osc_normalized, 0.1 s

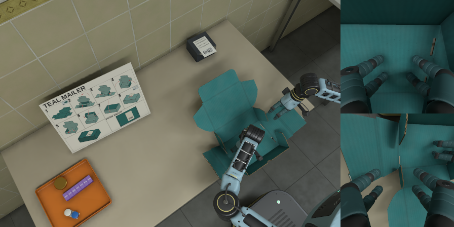R 496 -160 144, 7 22 -97, 4 98 22, 58, tips 18 -38 131, 19 37 131, -19 37 131, -19 -37 131. L 467 48 16, 0 0 -100, 5 100 0, 49, tips 19 34 130, 19 -32 130, -19 -25 130, -19 25 129. Base. Camera 344 538 1331, 33 -23 -92, -58 -81 -1

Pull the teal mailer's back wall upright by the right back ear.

[0.032, 0.036, -0.008, -0.061, -0.014, 0.000, -0.03, 0.000, 0.000, 0.000, 0.000, 0.000, 0.000, 0.000, 0.000, 0.000, 0.000, 0.000, 0.000, -0.002, 0.003, 0.001, 0.000, 0.000, 0.000, 0.08, 0.000, 0.007, 0.000, 0.000, 0.000, 0.000, 0.000, -0.006, 0.001, 0.000, 0.000, 0.000, 0.000, 0.000, 0.000]
